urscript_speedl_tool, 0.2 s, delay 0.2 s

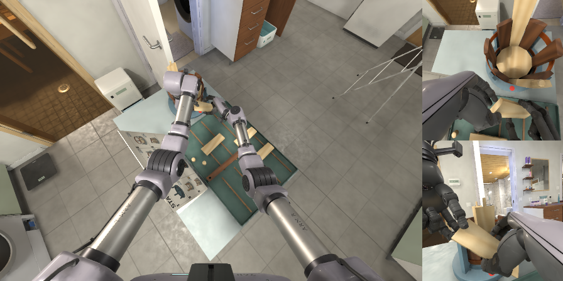R -33 714 478, -76 61 20, -6 -38 92, 43, tips 15 17 124, 23 75 125, 5 75 125, -12 43 56, -28 41 51. L -88 664 452, 65 76 2, 75 -63 -20, 21, tips 15 -29 124, 22 -64 125, 5 -65 125, -11 -40 66, -27 -38 59. Base. Head 0 69. Camera 856, 0 93 36, 100 0 0

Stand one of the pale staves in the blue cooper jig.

speedl(in_tool([0.000, 0.000, 0.000, 0.00, 0.00, 0.00]), a=5) # right
rq_move(180) # right
set_thumb([-0.001, -0.007, 0.001]) # right
set_index([0.000, 0.000, 0.000]) # right
set_middle([0.000, 0.000, 0.000]) # right
set_ring([0.000, 0.000, 0.000]) # right
set_little([0.000, 0.000, 0.000]) # right
speedl(in_tool([0.004, 0.000, 0.006, 0.00, 0.00, 0.00]), a=5) # left
rq_move(255) # left
set_thumb([0.004, -0.013, -0.004]) # left
set_index([-0.002, 0.013, -0.004]) # left
set_middle([0.000, 0.016, 0.000]) # left
set_ring([0.000, 0.000, 0.000]) # left
set_little([0.000, 0.000, 0.000]) # left
set_base([0.000, 0.000, 0.00])
set_head([0.00, 0.00])
